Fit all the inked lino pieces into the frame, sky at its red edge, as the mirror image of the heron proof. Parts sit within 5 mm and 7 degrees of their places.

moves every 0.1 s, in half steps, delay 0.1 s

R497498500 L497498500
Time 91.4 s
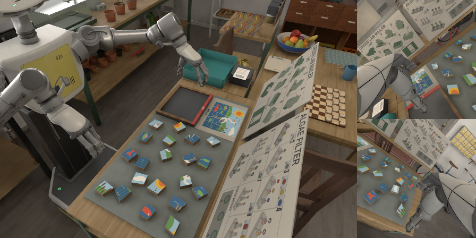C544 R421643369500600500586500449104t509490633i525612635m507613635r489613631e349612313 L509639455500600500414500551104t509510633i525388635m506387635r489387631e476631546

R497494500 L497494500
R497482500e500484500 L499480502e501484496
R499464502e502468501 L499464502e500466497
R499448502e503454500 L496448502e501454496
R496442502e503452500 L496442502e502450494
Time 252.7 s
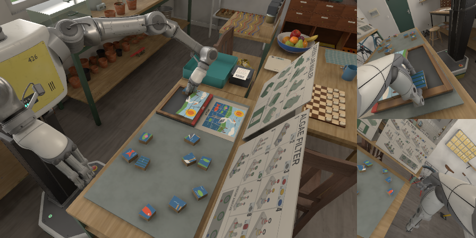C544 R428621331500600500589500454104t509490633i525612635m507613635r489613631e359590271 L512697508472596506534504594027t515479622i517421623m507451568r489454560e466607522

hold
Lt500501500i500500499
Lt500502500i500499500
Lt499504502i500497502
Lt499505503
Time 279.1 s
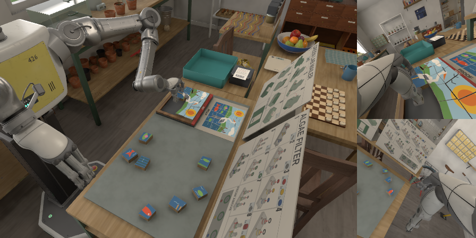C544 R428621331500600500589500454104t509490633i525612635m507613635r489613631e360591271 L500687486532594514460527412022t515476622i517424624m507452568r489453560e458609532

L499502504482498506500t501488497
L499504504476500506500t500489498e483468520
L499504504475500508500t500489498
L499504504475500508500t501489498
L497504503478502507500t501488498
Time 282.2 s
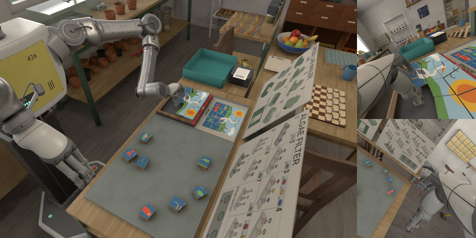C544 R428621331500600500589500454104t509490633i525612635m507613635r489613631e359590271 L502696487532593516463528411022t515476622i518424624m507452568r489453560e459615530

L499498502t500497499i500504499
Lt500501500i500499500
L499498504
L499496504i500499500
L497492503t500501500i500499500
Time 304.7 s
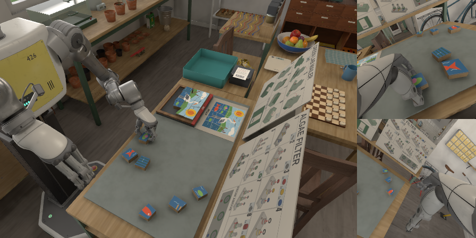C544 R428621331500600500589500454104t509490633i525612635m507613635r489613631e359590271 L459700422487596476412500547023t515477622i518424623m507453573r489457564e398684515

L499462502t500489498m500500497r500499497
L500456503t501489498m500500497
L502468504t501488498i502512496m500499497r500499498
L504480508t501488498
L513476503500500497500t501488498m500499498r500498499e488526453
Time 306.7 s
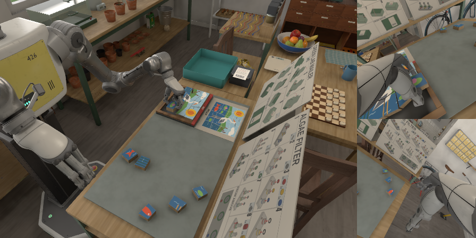C544 R428621331500600500589500454104t509490633i525612635m507613635r489613631e359590271 L491689465486596478416501554024t515478622i517424623m507451568r489453560e404685511

L502504507
L499502502
L497502500
hold
hold
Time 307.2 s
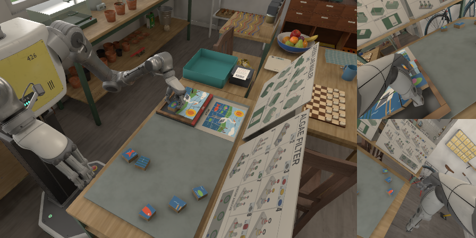C544 R428621331500600500589500454104t509490633i525612635m507613635r489613631e359590271 L492690467486597478416500555024t515478622i517424623m507451568r489453560e405684512

hold
hold
hold
L497496497
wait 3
L498500499499500502500
L498502496
L497504495497500500500
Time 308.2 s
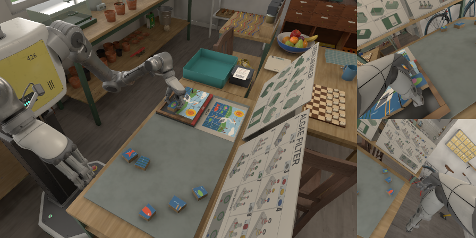C544 R428621331500600500589500454104t509490633i525612635m507613635r489613631e359590271 L492690466486596478416500555024t515478622i517424623m507451568r489453560e405684512

L497508497
L497510500
L499508502
L500508503498500496500
L502508504496500492500
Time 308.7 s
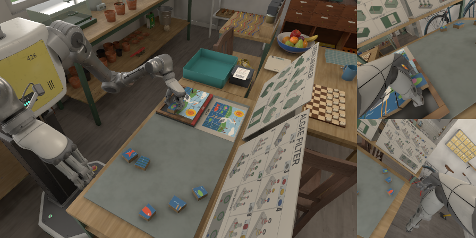C544 R428621331500600500589500454104t509490633i525612635m507613635r489613631e359590271 L491692465486596477416501555024t515478622i517424623m507451568r489453560e404685511

L499508504495500485500
L493506505491500477500
L489508504488500471500
L488510505486498470500e433520474
L492506504490498478500e453514478
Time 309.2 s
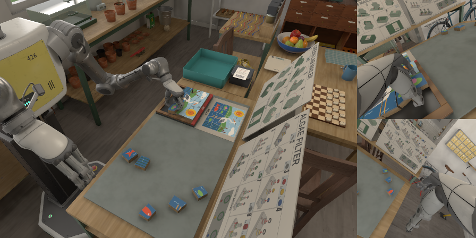C544 R428621331500600500589500454104t509490633i525612635m507613635r489613631e359590271 L492695466503595470418520554024t515477622i517424623m507451568r489453560e390688508

L496502502e481506489
Le498500496
hold
Lt501490499i501510497
L498498499t501496500i501504499
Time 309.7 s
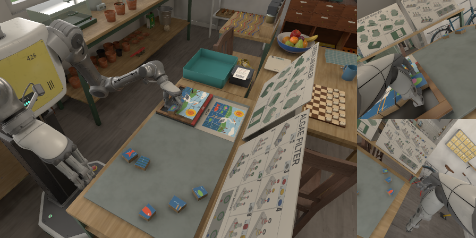C544 R428621331500600500589500454104t509490633i525612635m507613635r489613631e359590271 L491696466510594466419527553024t515478622i517424623m507451568r489453560e387689506

Lt500501500i501500500
L501498498i500499500
L501498498
L501494498t500500499i499499500
L500488500t500502500i500498500
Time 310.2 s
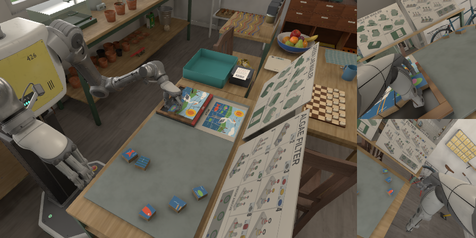C544 R428621331500600500589500454104t509490633i525612635m507613635r489613631e359590271 L492696466510594466419527552026t515479622i517422624m507451568r489453560e388689506

L497482500t500503500i500497499
L496478502i500497500m500501502r500501502
L499478502t500500501m500501506r500502505
L499480502t500499500r500503507
Lm500500507r500502507
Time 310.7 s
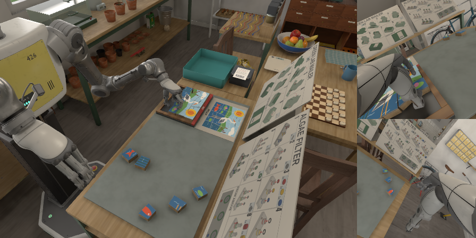C544 R428621331500600500589500454104t509490633i525612635m507613635r489613631e359590271 L492691466510594467419527552030t514482622i517419624m507452571r489455564e390688508

L497494500m500500506r500501506
Lm500501506
hold
L499498502i500501500r500500501
L499498504500498500500t500496500i500505500
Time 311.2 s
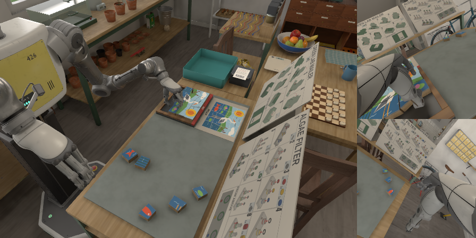C544 R428621331500600500589500454104t509490633i525612635m507613635r489613631e359590271 L492690466510594467419527553028t515481622i517419624m507453579r489457571e390688508

L501498508500494500500t501493500i500508500
L501498514500486503500t502490500i501510500
L502498523502478504500t502489500i502511500
L504498529502470504500t502490500i501505500
L504500535500466506500t501496500i501504500
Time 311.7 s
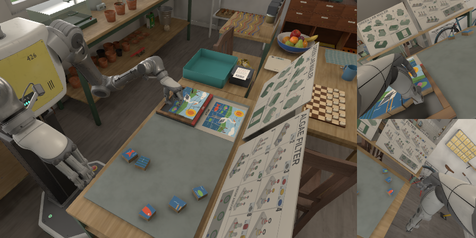C544 R428621331500600500589500454104t509490633i525612635m507613635r489613631e359590271 L492690469511594468414526545014t516471622i518429624m507453580r489457571e389689506

L506500536502464507500t500501500i500501500e498514462
L506498536502462507500t500498499i500506498r500500499
L507498535500462506500t500500501i500501500r499500500
L506498536500464506500t500495499i500504498m500500499r500500499
L507498538502464507500t500501501i500498501m500500501r500500501e509504484
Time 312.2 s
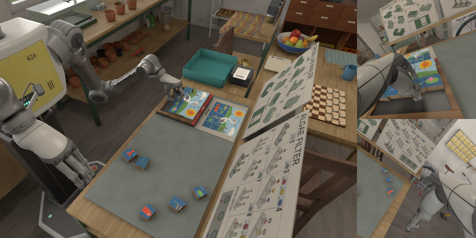C544 R428621331500600500589500454104t509490633i525612635m507613635r489613631e359590271 L495690479516595473403520512006t517466622i519435623m507453580r489457571e388692496

L507498538499464507500t500499500e507500501
L507500538499462507500e510502498
L506500536499462507500
L506498536499464507500e514502486
L506498536498464506500e514498502
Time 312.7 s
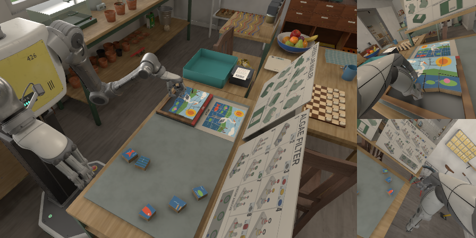C544 R428621331500600500589500454104t509490633i525612635m507613635r489613631e359590271 L497690488518596477403514483005t517465622i519434624m507453581r489457572e390693495

L507498538499464504500e517498501
L507498538499462504500e523502485
L507498538498462506500
L507500538496464505500
L507502535496464505500e526500491
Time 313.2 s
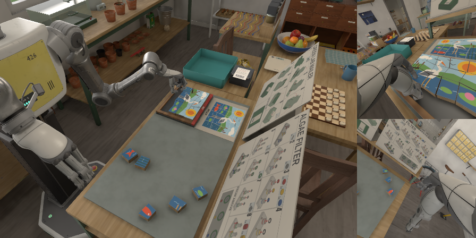C544 R428621331500600500589500454104t509490633i525612635m507613635r489613631e359590271 L499690499520596481415507449005t517465622i519433624m507453581r489457572e395693491

L506502536496464505500e523494509
L507502538496464505500e526494506
L507502538495464503500e529496491
L507502532495468503500
L504500527497474503500
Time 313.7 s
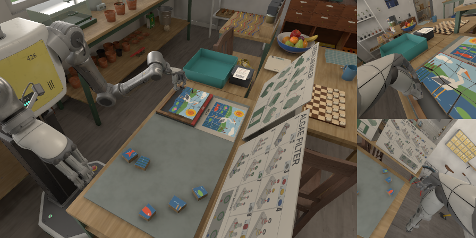C544 R428621331500600500589500454104t509490633i525612635m507613635r489613631e359590271 L502691509522596483435501424005t517465622i519433624m507453581r489457572e402692491

L501500517499482502500
L500498513500488500500
L499498507500494500500
hold
hold
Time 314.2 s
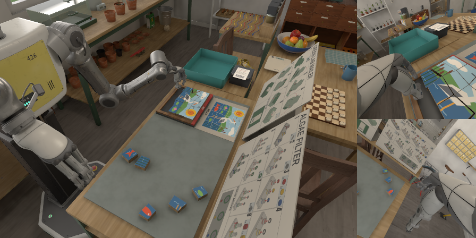C544 R428621331500600500589500454104t509490633i525612635m507613635r489613631e359590271 L502691512523596484445500416005t517465622i519433624m507453581r489457572e404692489

hold
L503510500e507510501
L506522500500502500500
L504526498
L501522498
L500518500
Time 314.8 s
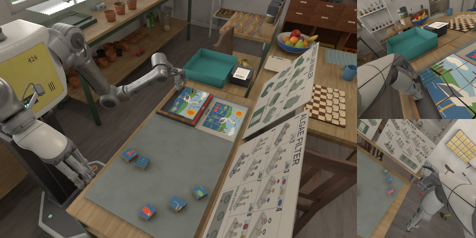C544 R428621331500600500589500454104t509490633i525612635m507613635r489613631e360591271 L504695512523596484444500417005t517465622i519433624m507453581r489457572e403694489

L501512498
L503504497
L505500497
L507498495
L505498497
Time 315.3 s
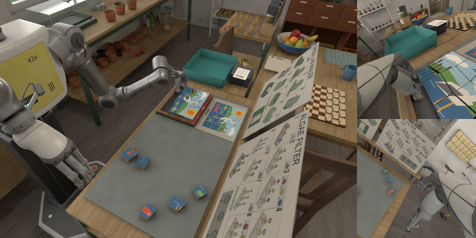C544 R428621331500600500589500454104t509490633i525612635m507613635r489613631e360591271 L505698511523596484444500417005t517465622i519433624m507453581r489457572e403694488

L505498497
L504498498
hold
hold
L496496502
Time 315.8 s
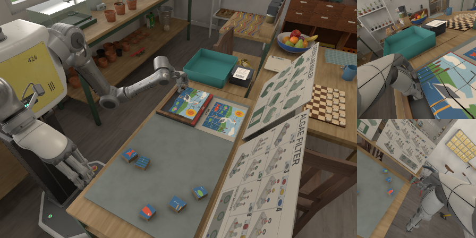C544 R428621331500600500589500454104t509490633i525612635m507613635r489613631e360591271 L506698511523596484444500417005t517465622i519433624m507453581r489457572e404694488

L493492502
L492482504
L492472504
L496468502
L499470502
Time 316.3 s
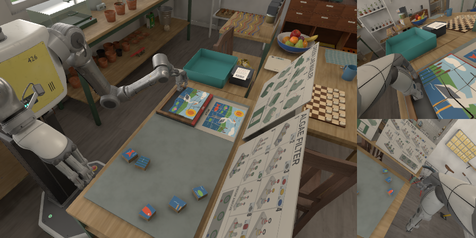C544 R428621331500600500589500454104t509490633i525612635m507613635r489613631e360591271 L505693511523596484444500417005t517465622i519433624m507453581r489457572e406693488

L499480502
hold
hold
hold
L497496495500504500500t499503500i499497500
L495494488500510500500t499507500i499493500
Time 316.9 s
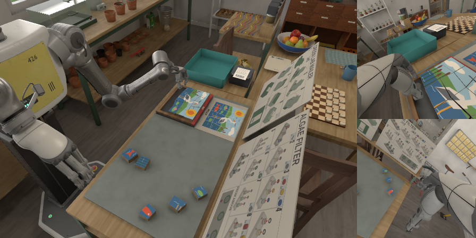C544 R428621331500600500589500454104t509490633i525612635m507613635r489613631e360591271 L505691511523596484444500417005t517465622i519433624m507453581r489457572e407693489

L489494475500518500500t498510500i498490500
L486496464500526500500t498511500i498489500
L482498453500532500500t498511501i499489501
L482498448500536500500t498511504i499489504e474502515
L481498445498540499500
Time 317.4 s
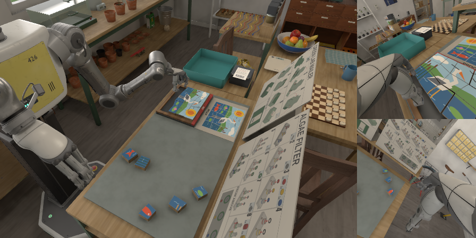C544 R428621331500600500589500454104t509490633i525612635m507613635r489613631e360591271 L501690501518596480426500433029t514481624i516417625m507453581r489457572e402694490

L480498446498540499500
L479498445497540500500
L480498443499540502500t500501501
L481498445500540500500
L481498445498540499500
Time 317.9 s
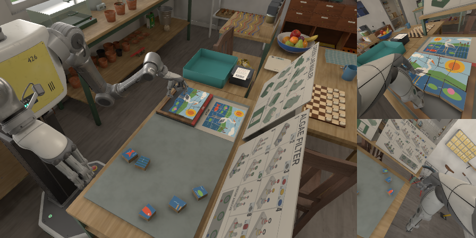C544 R428621331500600500589500454104t509490633i525612635m507613635r489613631e360591271 L496690486510596475407500463036t513485627i516413628m507453581r489457572e397694494

L480498443497540500500
L480498443497540500500
L481498445500538500500
L481498445500538500500
L480498443497540500500
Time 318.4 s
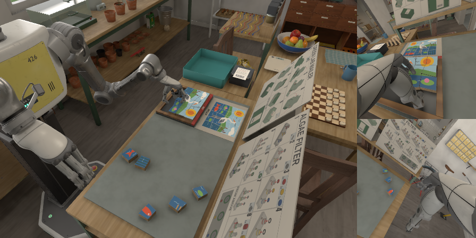C544 R428621331500600500589500454104t509490633i525612635m507613635r489613631e360591271 L492690472502596473400500494036t513486627i516413628m507453581r489457572e395693497

L480498443497540500500
L480498443497540500500
L481498445500540500500
L483498443500540500500
L483498443497538500500
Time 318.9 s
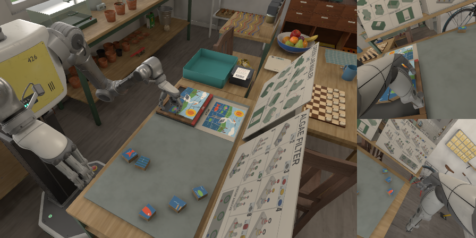C544 R428621331500600500589500454104t509490633i525612635m507613635r489613631e360591271 L487690458492596474404500529036t513486627i516413628m507453581r489457572e398691501

L481498442497538500500
L480496443497540500500
L480496443500540500500
L481498442500540500500e536494491
L481498442500538500500
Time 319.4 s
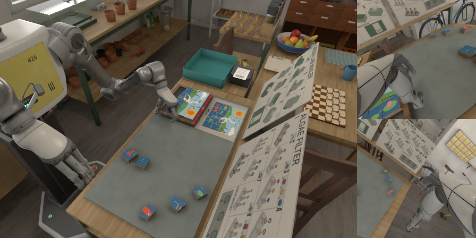C544 R428621331500600500589500454104t509490633i525612635m507613635r489613631e360591271 L481690441483596479423500564036t513486627i516413628m507453581r489457572e406689502

L481498442499538502500
L481498442497538500500
L480498443497538500500
L480496443500540500500
L480496443500540500500e546492474
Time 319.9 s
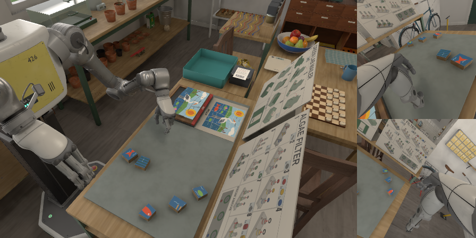C544 R428621331500600500589500454104t509490633i525612635m507613635r489613631e360591271 L476690426477596486449500586036t513486627i516413628m507453581r489457572e416687499

L481498442499538502500
L480498441497538500500
L480498443498538499500
L480498443500538500500
L478496442500540500500
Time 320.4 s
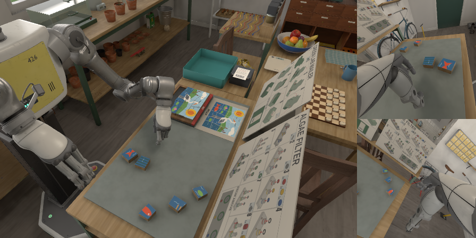C544 R428621331500600500589500454104t509490633i525612635m507613635r489613631e360591271 L471690413474596494479500598036t513486627i516413628m507453581r489457572e425685493

L480498441499540502500e558472478
L478504442497538500500e555472476
L480510443498538499500
L478512442498538499500
L480512443500536500500
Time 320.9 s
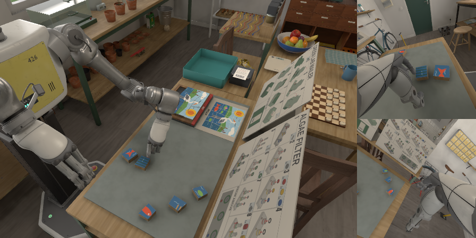C544 R428621331500600500589500454104t509490633i525612635m507613635r489613631e360591271 L466692396473596505518500598036t513486627i516413628m507453581r489457572e440679482

L481508452500532500500
L484502463499526502500
L489498475497518500500
L493496486498510499500e518488489
L497498495e514490499
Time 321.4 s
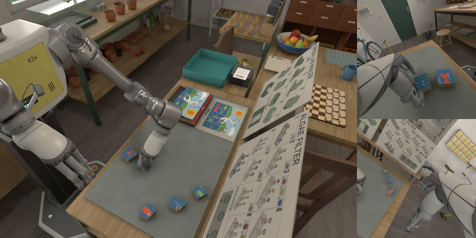C544 R428621330500600500589500454104t509490633i525612635m507613635r489613631e360591271 L463693388474596510538501593036t513486627i516413628m507453581r489457572e445676474

hold
L499498502
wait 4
L499498504
hold
hold
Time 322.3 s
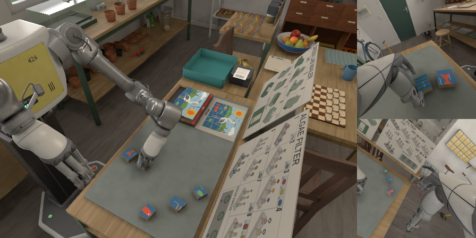C544 R428621330500600500589500454104t509490633i525612635m507613635r489613631e360591271 L463693387475596510538500593036t513486627i516413628m507453581r489457572e446675474

hold
L493508502500502500500
L485516503
L480520504502502501500
L480520504
L487524502
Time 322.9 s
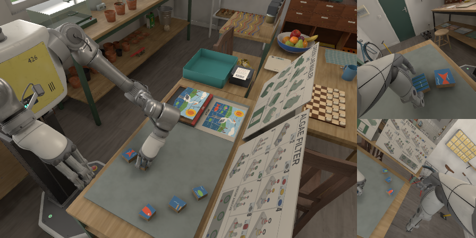C544 R428621330500600500589500454104t509490633i525612635m507613635r489613631e360591271 L460696388475596511539500592036t513486627i516413628m507453581r489457572e445676475

L494524500
L499514502
hold
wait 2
Lt501497496i500504497
Lt502493495i501507495
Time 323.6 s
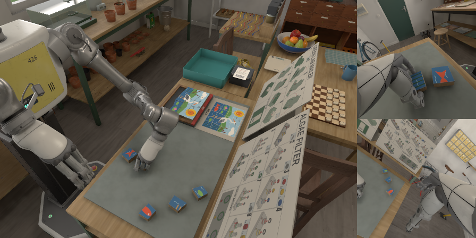C544 R428621330500600500589500454104t509490633i525612635m507613635r489613631e360591271 L459700388474596511539500592035t513485627i516413627m507453581r489457572e443678476

Lt502490496i501510496
Lt501491498i501510498
Lt499500503i500503500m500500499r500500499
Lt499495502i501507499m500500497r500500497
Lt500489500i502510497m500500496
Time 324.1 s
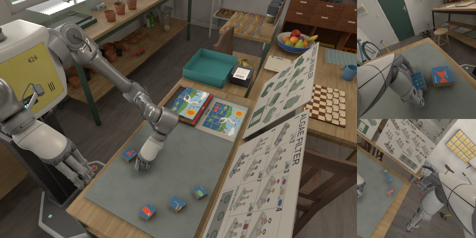C544 R428621330500600500589500454104t509490633i525612635m507613635r489613631e360591271 L459700388474596511539500592030t514482625i516419624m507453580r489457571e443678476

Lt500488499r500500497
Lt501486495i502512496m500500497r500500497
Lt501486494m500500497r500500497
L499498502t501487495m500500497r500500497
L499494502t501488496m500500497r500499497
